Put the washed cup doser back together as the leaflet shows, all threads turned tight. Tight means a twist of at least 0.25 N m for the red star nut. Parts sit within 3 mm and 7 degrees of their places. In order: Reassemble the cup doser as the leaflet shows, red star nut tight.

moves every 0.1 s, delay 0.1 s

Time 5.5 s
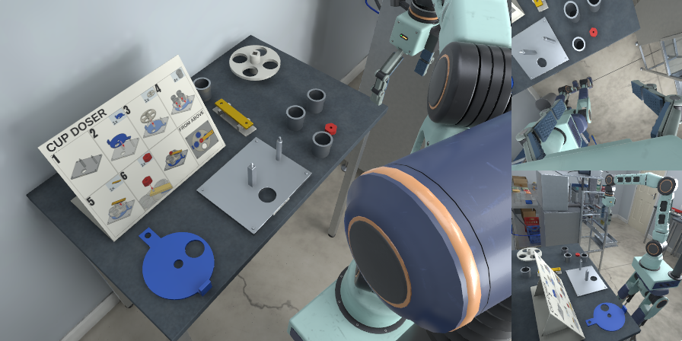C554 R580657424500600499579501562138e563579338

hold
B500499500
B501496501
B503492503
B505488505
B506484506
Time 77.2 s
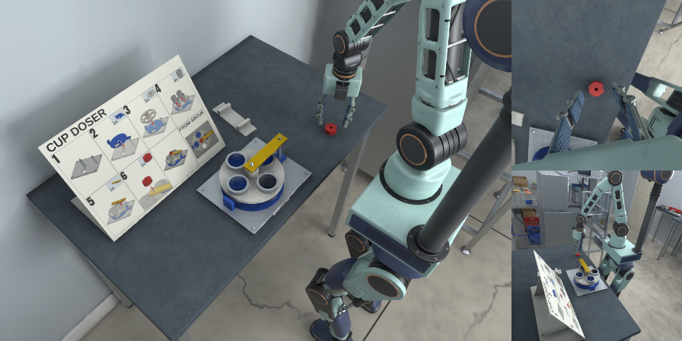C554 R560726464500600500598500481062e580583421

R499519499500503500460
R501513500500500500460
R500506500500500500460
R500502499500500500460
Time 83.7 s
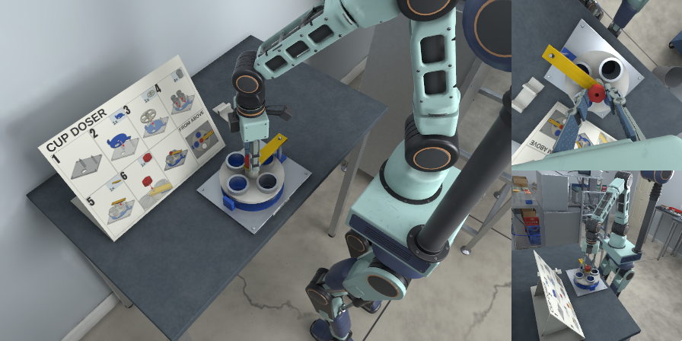C554 R499708414501600500527500404037e566583401

R500500500500455500500
R500500500500449500500
R500500500500448500500
R500500500500448499500
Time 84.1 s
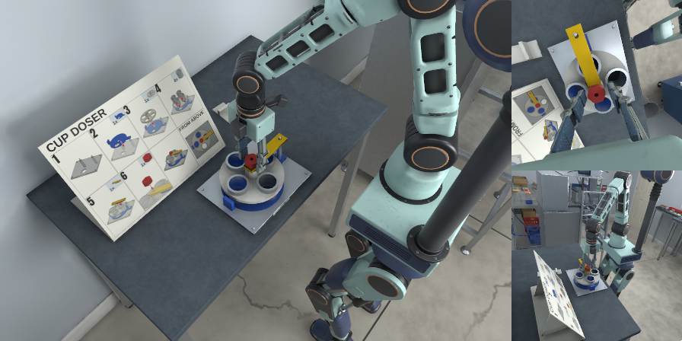C554 R499708414501600500577500437051e567583403

R500500500500448499500
R500500500500448500500
R500500500500448500500
R500500500500448500500e501500509
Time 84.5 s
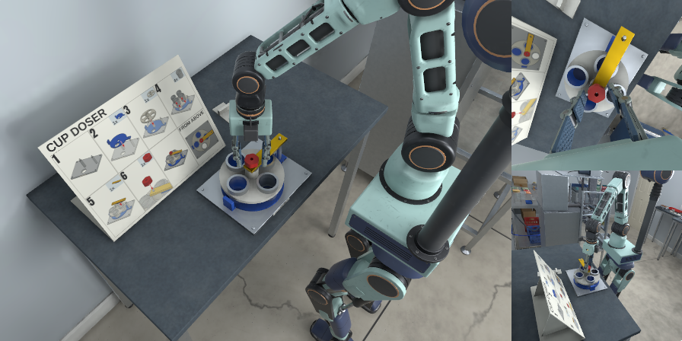C554 R499708414501600501599499510051e567583405

R500500500500448499500
R500500501500448499500
R500500500500448499500
R500500500500448500500
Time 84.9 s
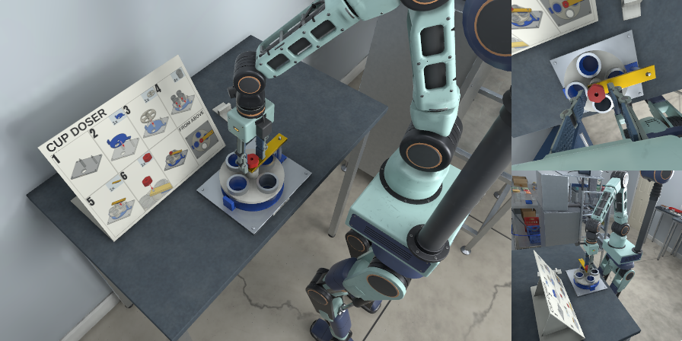C554 R499708414501600501563499578051e567583408

R500500500500448500500
R500500500500449499500
R500501500500448499500
R500501500500448499500
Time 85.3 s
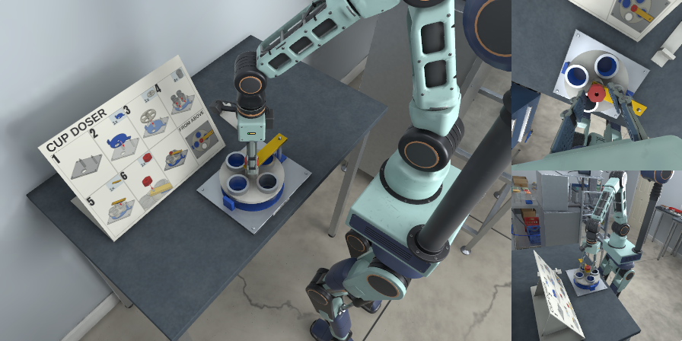C554 R499707414501600501489499599051e568583411

R500500500500448499500
R500500500500448500500
R500500500499449500500
R500500500500448499500e502503514
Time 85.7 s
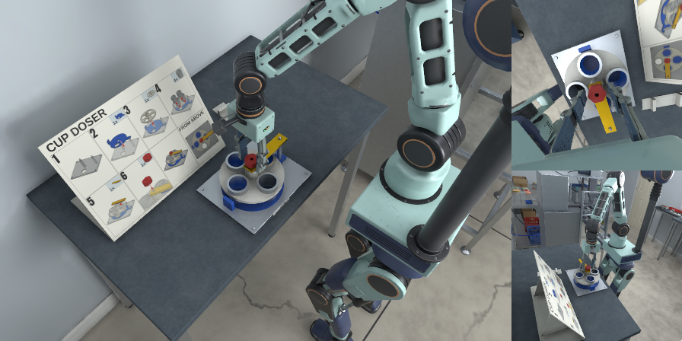C554 R499708414501600501422500562051e568584414

R500500500500448499500
R500500500500448499500
R500500500500451500477
R500500500500462500500
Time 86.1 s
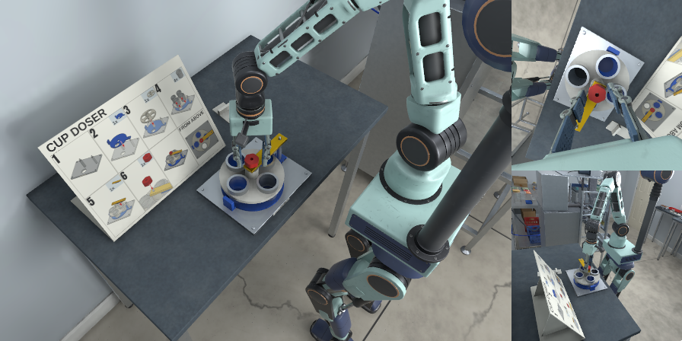C554 R499708414501600501401501487051e569585420

R500501500500477500500
R500501500500499500500
R501501500500519500500
R501501500500536500500
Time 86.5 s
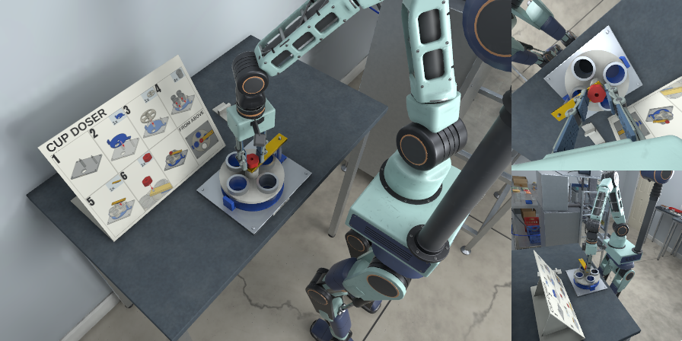C554 R499707414500600501411501455036e569586422

R501501500500547500500
R501501500500551500500
R501501500500551501500
R501501500500551501500
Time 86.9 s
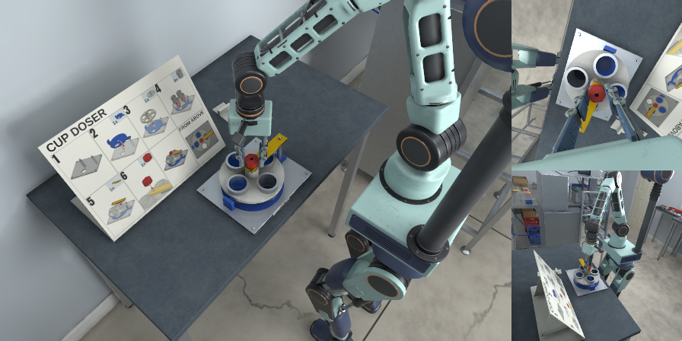C554 R499708414501600501401501516036e568585418

R501501500500551501500
R501500500500551501500
R501500500501552501500
R500500500501552500500
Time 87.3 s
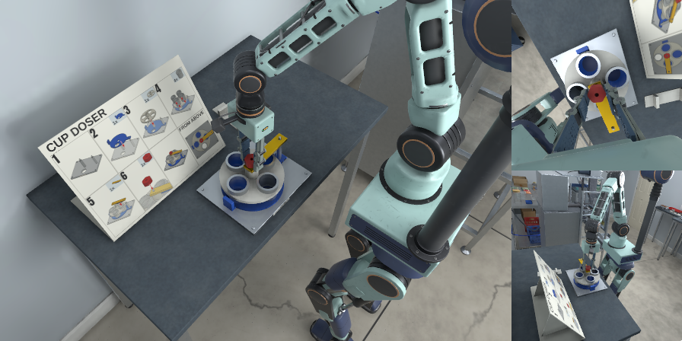C554 R499708414501600500440501580036e568584413

R500500500501551500500
R500500500501551501500
R500500500501551501500
R500500500501551500500
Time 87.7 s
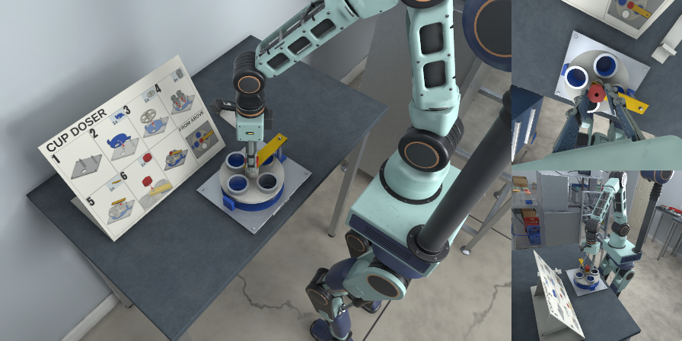C554 R499708414501600500514500599036e568583410

R500500500500551500500
R500500500500550500500
R500500500500550500500
R500500500501551501500
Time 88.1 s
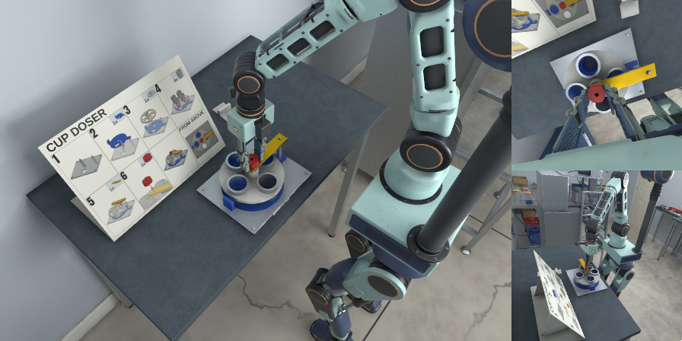C554 R499708414501600500579499561036e567583407

R500500500501551501500
R500500500500551501500
R500500500500551501500
R500500500500551501500
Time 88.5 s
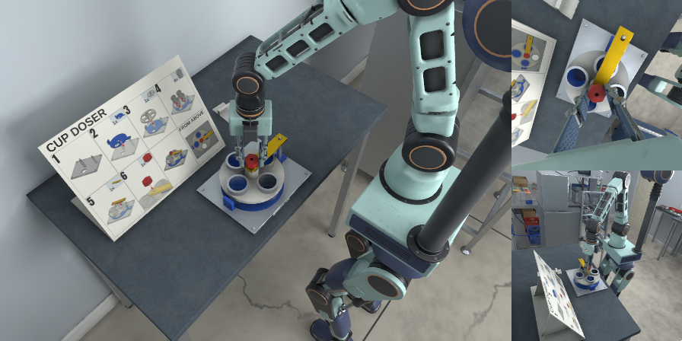C554 R499708414501600501599499489036e566583404

R500500500500551501500
R500500500500551501500
R500500500501548501500
R500500500501540501500
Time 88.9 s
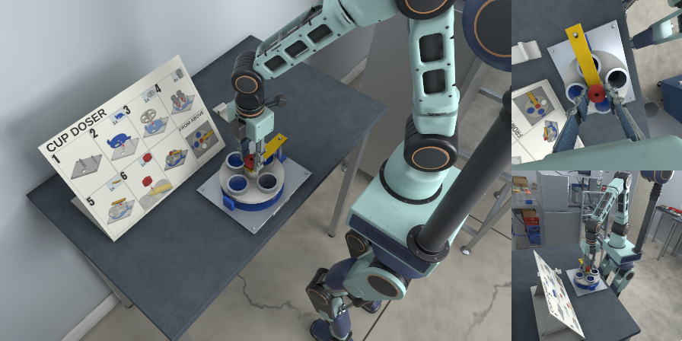C554 R499708414501600500563499423036e566583402

R500500500501529501500
R500500500501516500500
hold
hold
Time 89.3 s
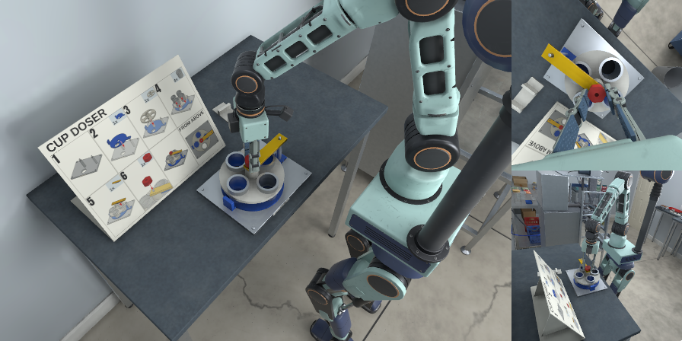C554 R499708414501600500523500403036e566583401

R500500500501492500514
R500500500501482500500
R500500500501468500500
R501500500500455500500
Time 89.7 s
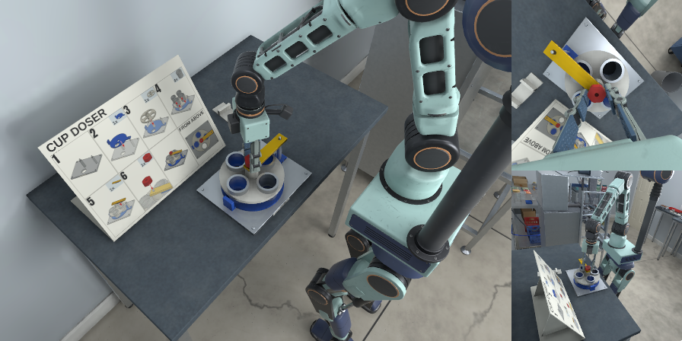C554 R499708414501600500535500406043e566583401

R501500500500449500500
R500500500500448500500
R500500500500448499500e501501509
R500500500500448499500
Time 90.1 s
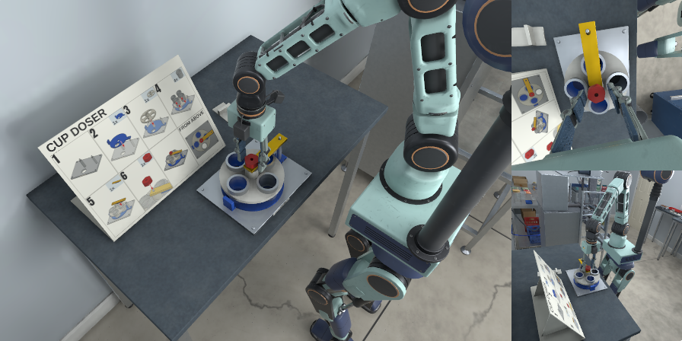C554 R499708414500600501588500453050e567582403

R500500501500448499500
R500500500500448500500
R500500500500448500500
R500500500500448499500
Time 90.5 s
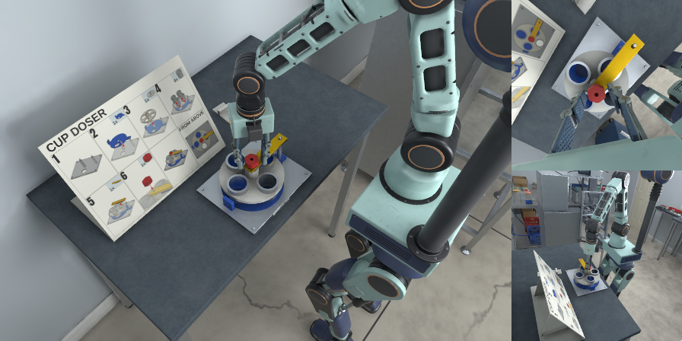C554 R499708414501600501595499530050e567583406

R500500500500448499500
R500500500500448499500
R500500500500448499500
R500500500500448500500
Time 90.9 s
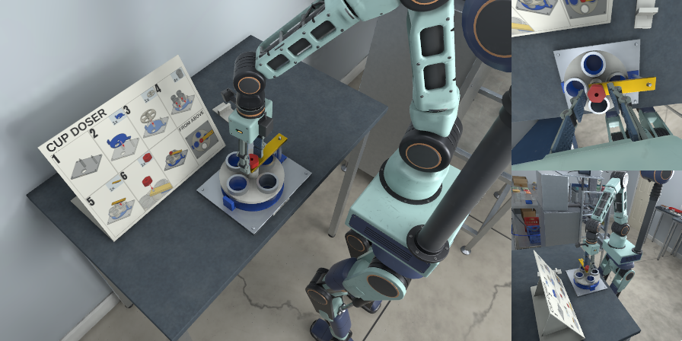C554 R499708414501600501546499589050e567583408

R500501500499448500500
R500500500500449499500
R500500500500448499500
R500500500500447499500e501502512
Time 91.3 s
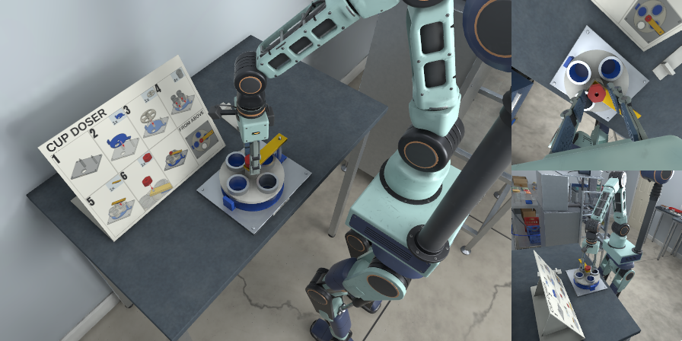C554 R499708414501600501470500595050e568583411

R500500500500448500500
R500500500500449500500
R500501499500448499500
R500501500500448499500
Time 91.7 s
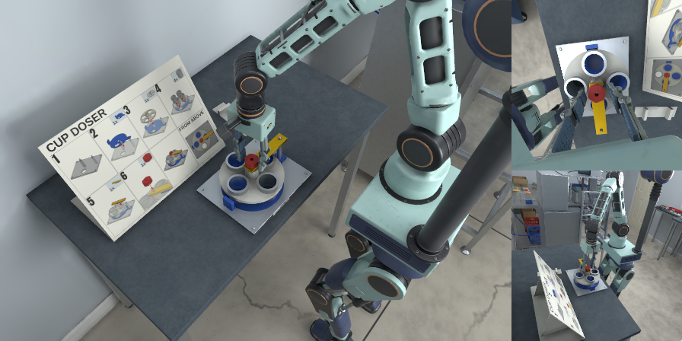C554 R499708414501600501411500545050e569584416

R500500501500448499500
R501500500500451499478
R500500500499462500500
R500500500499477500500
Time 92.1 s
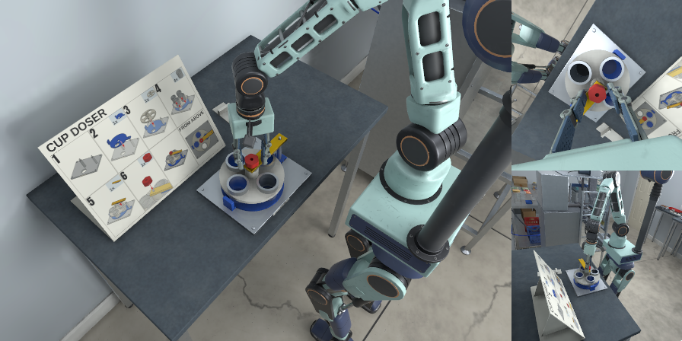C554 R499708414501600501405501469050e569586421

R500500500500499500500
R501500500500519500500
R501500500500536500500
R501500500501546500500
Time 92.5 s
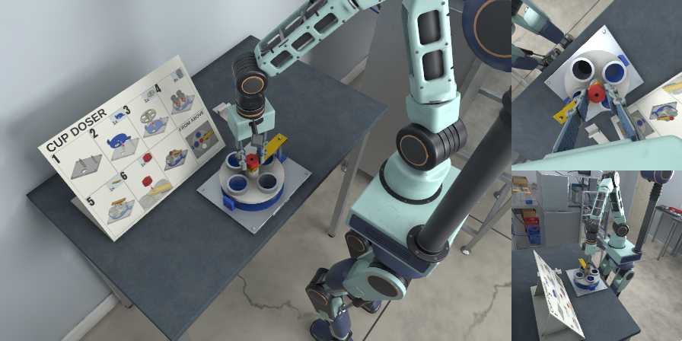C554 R499708414501600500407501463036e569586421

R501500500501551500500
R501500500500552501500
R501500500500551501500
R501500500500551501500
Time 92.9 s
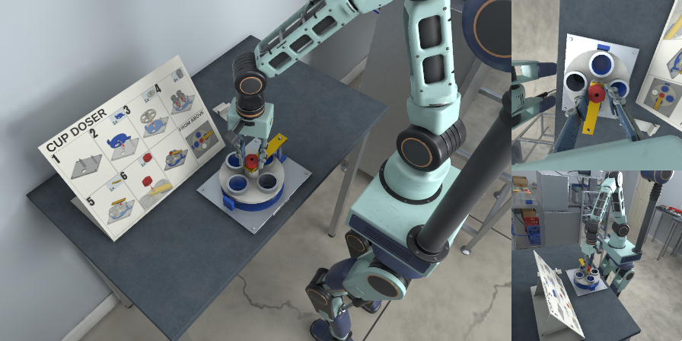C554 R499708414501600500406501535036e568584416

R501500500501552501500
R501500500501551501500
R501500500501551501500
R501500500501551501500
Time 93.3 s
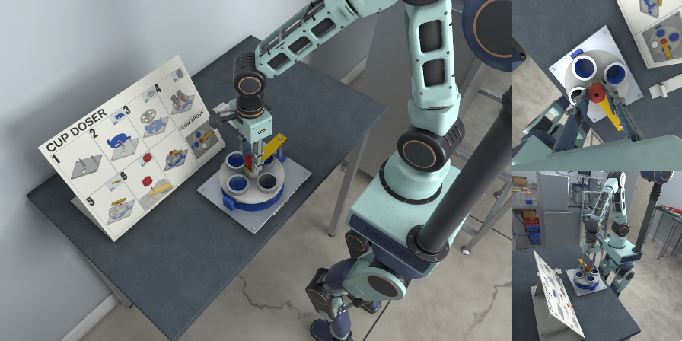C554 R499708414501600500457500590036e568584412

R501500500501551501500
R501499500501551500500
R500499500501551500500
R500499500501551500500
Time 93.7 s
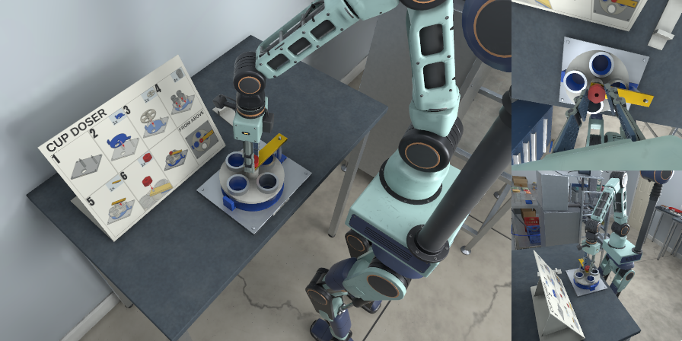C554 R499708414501600500533500595036e567583409

R500499500501550500500
R501499500501551500500
R500499500501551501500
R500499500501551500500
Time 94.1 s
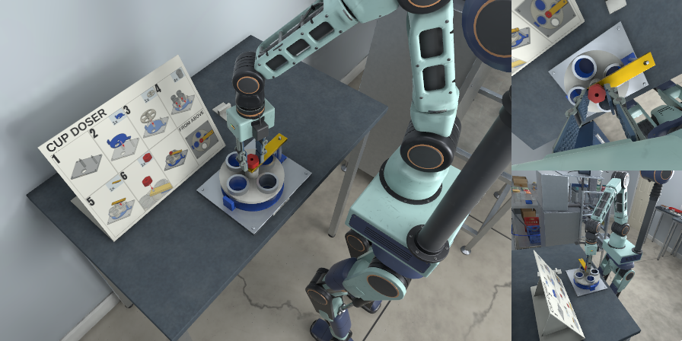C554 R499708414501600500589499545036e567583406

R500499500500551500500
R500499500500551501500
R500499500500551501500
R500499500500551501500
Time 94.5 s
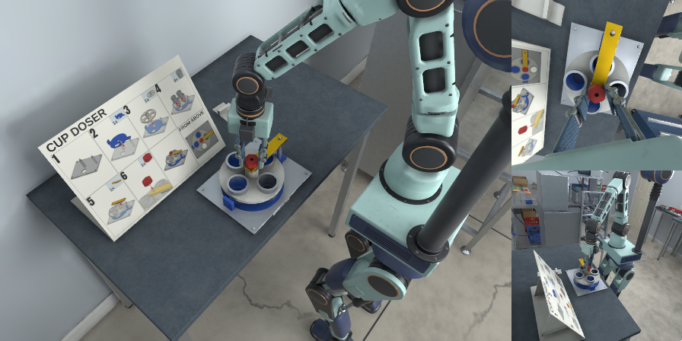C554 R499708414501600501596499470036e566583404

R500499500500550501500
R500499500500549501500
R500499500501541501500
R500499500501530501500
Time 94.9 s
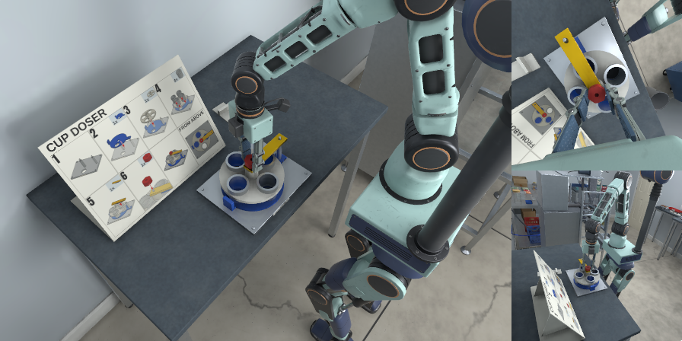C554 R499708414501600500548499413036e566583401

R500499500501516501500
hold
hold
hold
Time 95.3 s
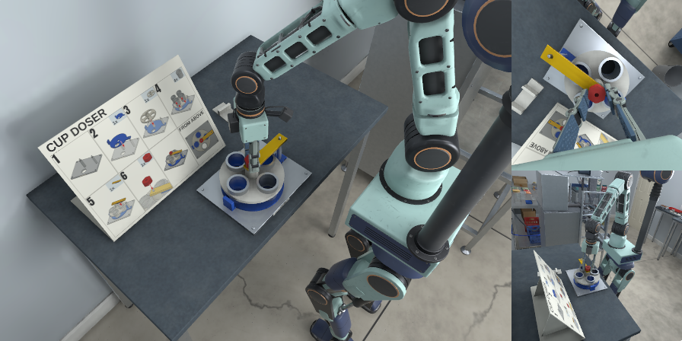C554 R499708414501600500522500403036e566583401

hold
hold
R500498499
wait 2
R500498499501492500514
R500498499501482500500
R500498499500467500500
R500498499500454500500
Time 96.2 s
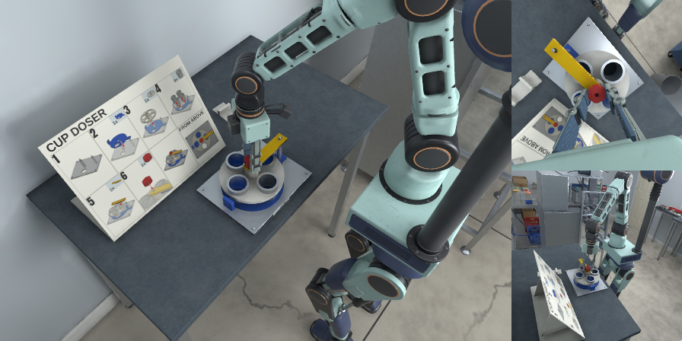C554 R499708414501600500540500408036e566583401

R500498499501448500500
R501500500501448500500
R501501501500449500500e501500509
R500501501499448499500
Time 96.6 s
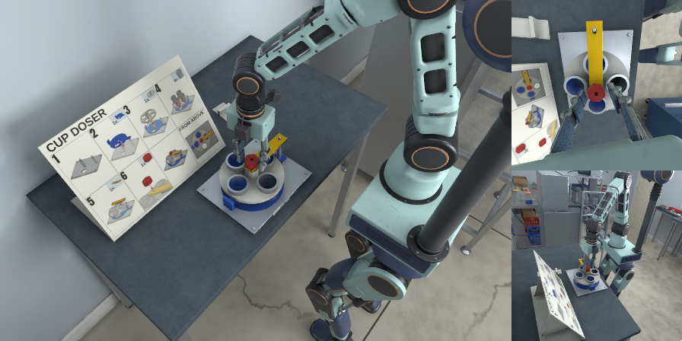C554 R499708413501600501593500462050e566583402

R500501500500448499500
R500500499500448500500
R501499500500448500500
R500500501500448499500
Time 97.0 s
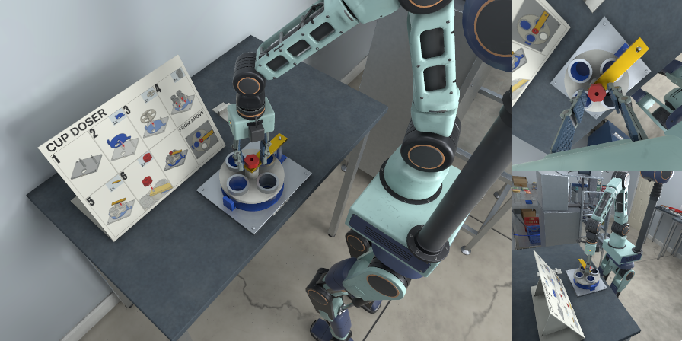C554 R499708413500600501592499540050e567583406

R500501500500448499500
R500500500500448499500
R500500500500448499500
R500500500500448500500
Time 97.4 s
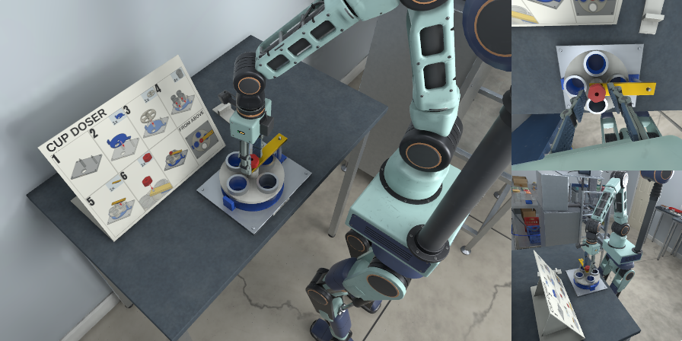C554 R499708414501600501537499593050e567583408

R500500501500448500500
R501500500500448499500
R500500500500448499500
R500500500500449499500
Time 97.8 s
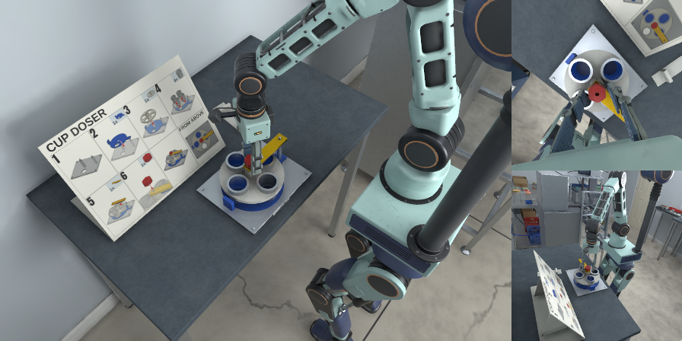C554 R499708414501600501459500591050e568583411

R500500500500449499500e502503512
R500500500500448500500
R500500501499448500500
R500500500500448499500
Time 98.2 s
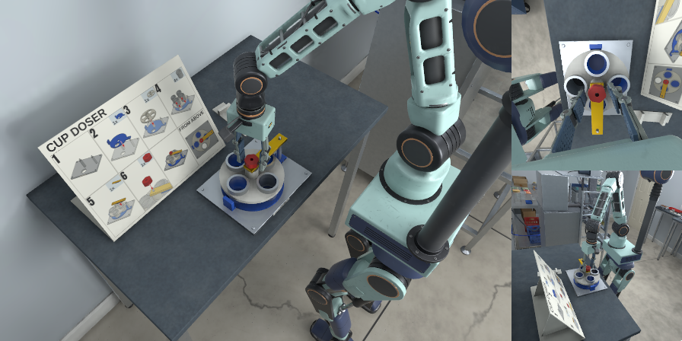C554 R499708414500600501406500535050e568584415

R500501500500448499500
R500501500500450499478
R500500500500462500500
R500499500500477500500
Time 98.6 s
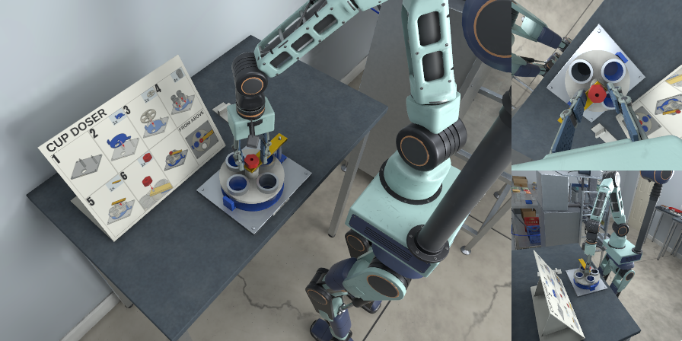C554 R499708414501600501407501462048e569586421

R500500500500499500500
R500500500500519500500
R500500500500536500500
R500500500500547501500
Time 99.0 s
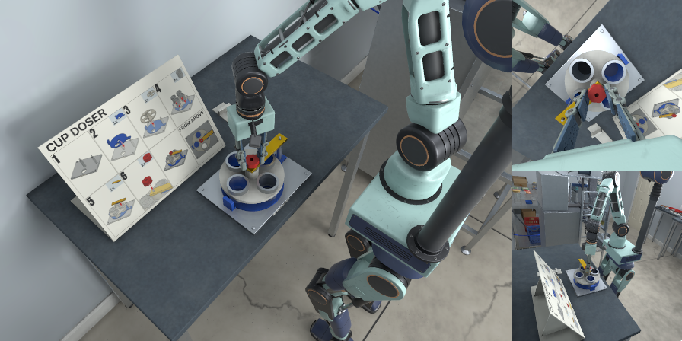C554 R499708414501600501405501470036e569586421

R501500500500550501500
R501500500500550501500
R501500500500551501500
R501500500500551501500
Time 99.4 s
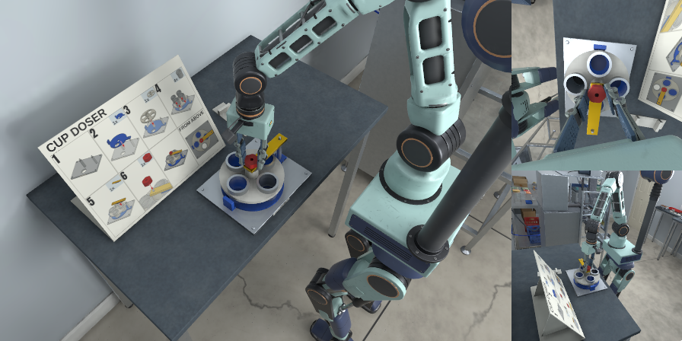C554 R499708414501600500410501543036e568584416

R501500500500551500500
R501500500500551500500
R501500500501551501500
R501500500501551500500
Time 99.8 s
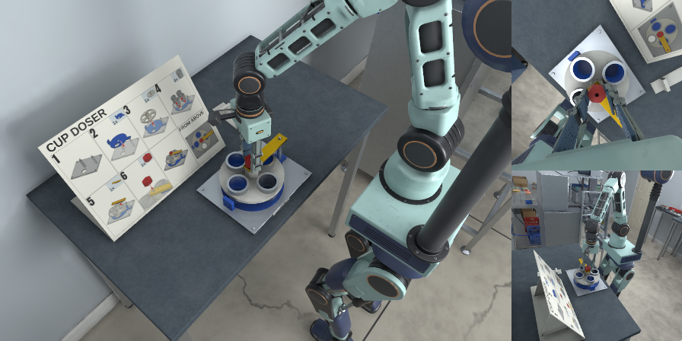C554 R499708414501600500466500594036e568584412

R501500500500551500500
R501500500500551501500
R501500499501551500500
R501500499500551500500
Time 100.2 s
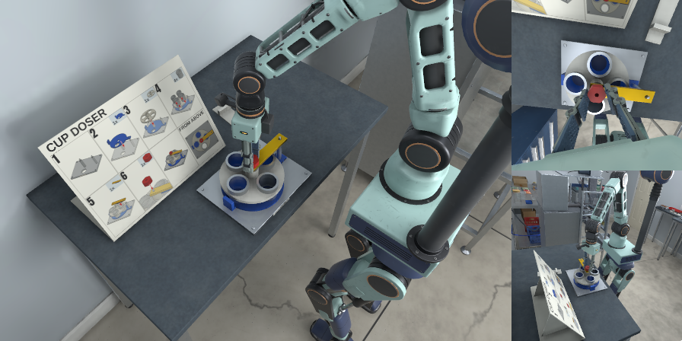C554 R499708414500600500541500591036e567583409

R501499499500551500500
R501499499500551500500
R501499499500551500500
R501499499500551500500
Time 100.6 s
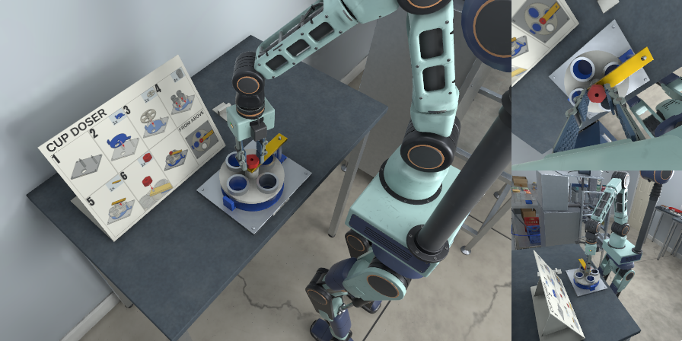C554 R499708414501600500593499536036e567583406

R500499499500550501500
R500499499501551501500
R500499499500551501500
R500499499500551501500
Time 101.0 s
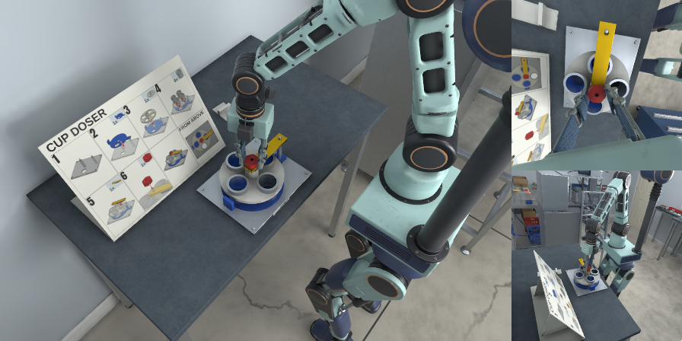C554 R499708414501600501592499461036e566583403

R500499499500551501500
R500499499500549501500
R500499499500540501500
R500499499501529501500
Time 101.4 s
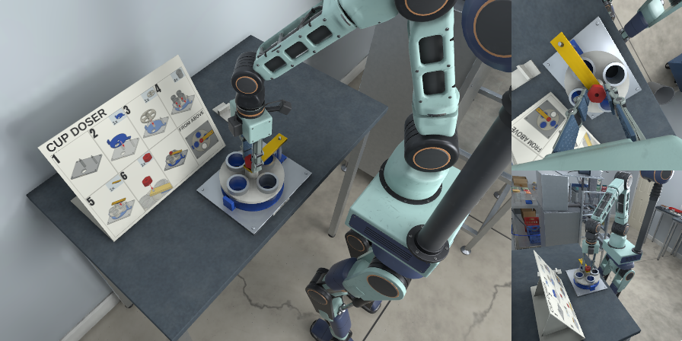C554 R499708414501600500541500409036e566583401

R500499499501516500500
hold
hold
R500499499500492501514
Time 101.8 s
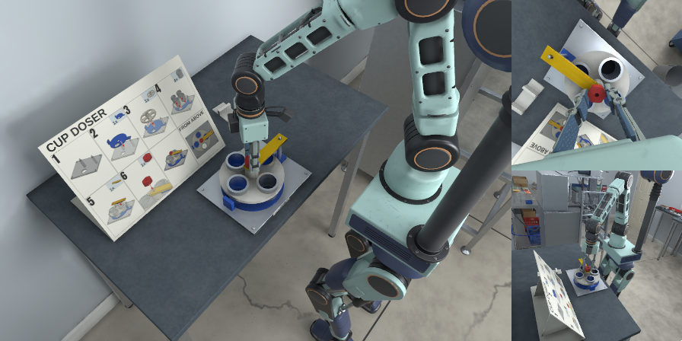C554 R499708414501600500522500402036e566583400

R500499499500481500500
R500499500501466500500
R500501501500453500500
R500500501500448500500
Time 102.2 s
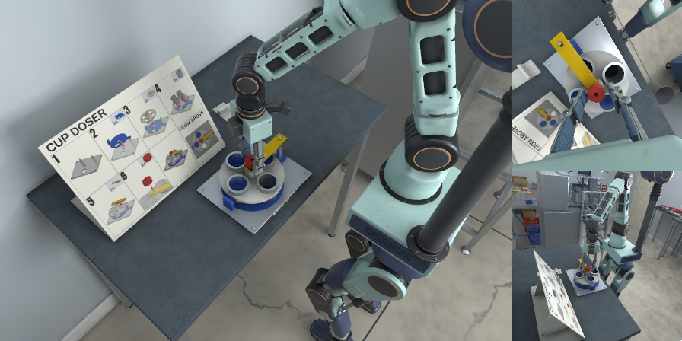C554 R499708414501600501557500418050e566583401

R500500500500448499500
R500500499500447499500
R500500500500447500500e501500509
R500500500500447500500
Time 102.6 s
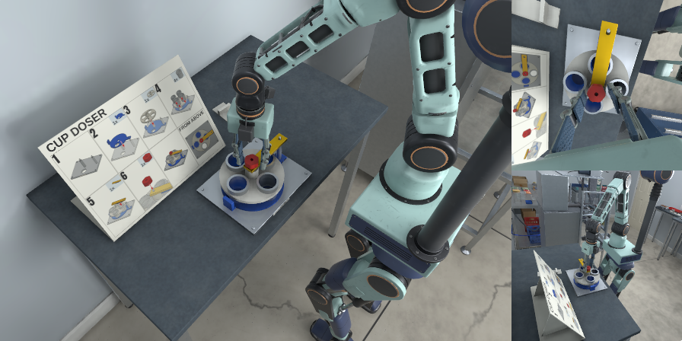C554 R499708413501600501599499483050e566583403

R500500501500447499500
R500500500500447499500
R500500500500447500500
R500500500500447500500
